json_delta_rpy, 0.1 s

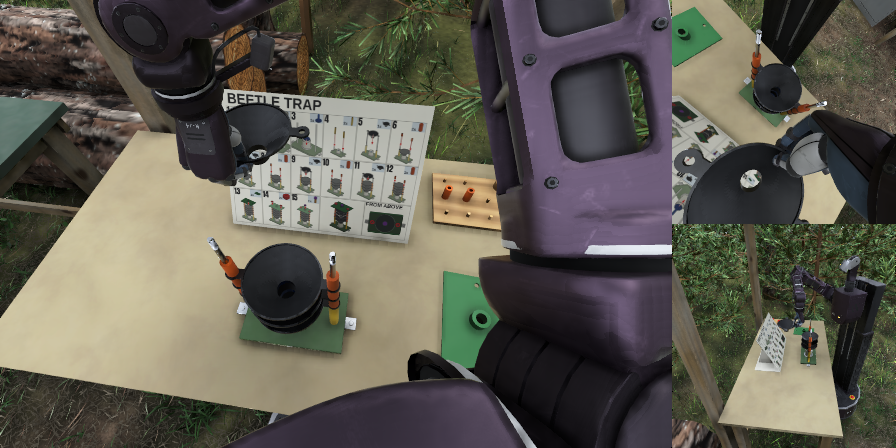R 449 -23 319, 53 -29 -79, -70 38 -61, 0, tips 12 36 103, 20 43 105, 5 44 105, -9 36 47, -18 35 43. Base. Camera 116 -30 630, 51 -20 -84, -37 -93 0

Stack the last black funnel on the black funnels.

{"arm": {"position": {"x": -0.5, "y": -0.1, "z": 0.2}}, "base": {"forward": -12.6, "left": -18.2, "turn_left": 0.0}}
